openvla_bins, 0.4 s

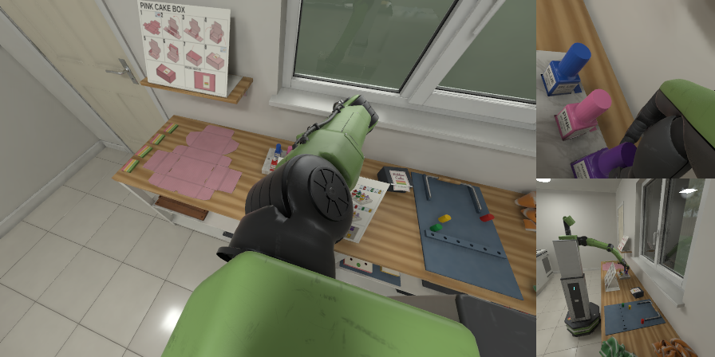R 181 -150 950, 15 52 84, -36 -76 54, 10, tips 14 29 124, 16 64 125, 7 45 63, -10 43 56. Base. Head -72 56. Camera 1563, 0 -56 -83

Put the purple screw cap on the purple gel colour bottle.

128 128 128 128 128 129 44 127 116 130 127 138 130 128 128 128 128 128 128 128 128 128 128 128
